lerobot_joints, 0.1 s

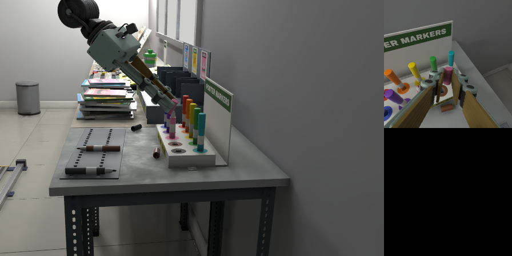R joints 19 51 110 5 -29 6, 952 -335 165, 69 -28 -66, -46 -88 -10, 18. Torso joints 194. Base. Camera 823 -1379 388, 18 94 -27, 98 -18 4
{"j1.pos": 19.2, "j2.pos": 50.7, "j3.pos": 110.2, "j4.pos": 4.5, "j5.pos": -29.5, "j6.pos": 5.6, "grip.pos": 10, "t1.pos": 193.9, "forward.pos": 0.0, "left.pos": 0.0, "turn_left.pos": 0.0}

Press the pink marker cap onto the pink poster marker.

{"j1.pos": 17.5, "j2.pos": 53.1, "j3.pos": 114.6, "j4.pos": 3.7, "j5.pos": -46.1, "j6.pos": 4.2, "grip.pos": 0, "t1.pos": 193.8, "forward.pos": 0.0, "left.pos": -0.1, "turn_left.pos": 0.0}
